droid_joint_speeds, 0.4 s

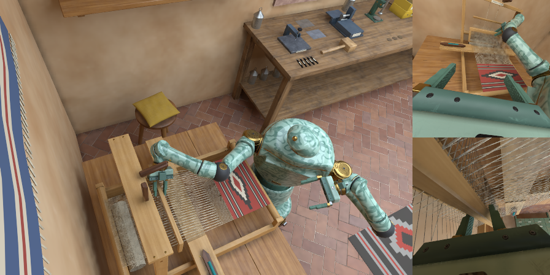R joints 127 12 81 76 -1 -146 -59, 608 -562 281, 62 26 -74, -57 80 -19, 35. L joints 106 48 -29 144 -110 83 18, 414 69 408, 42 -83 -38, -88 -47 4, 110. Torso joints 96. Camera 1123 -295 1537, -58 -11 -81, -34 93 11

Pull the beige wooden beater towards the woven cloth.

[0.02, -0.09, 0.01, 0.18, -0.01, -0.07, -0.04, 0.78, 0.00, 0.00, 0.00, 0.00, 0.00, 0.00, 0.00, 0.00, 0.000]
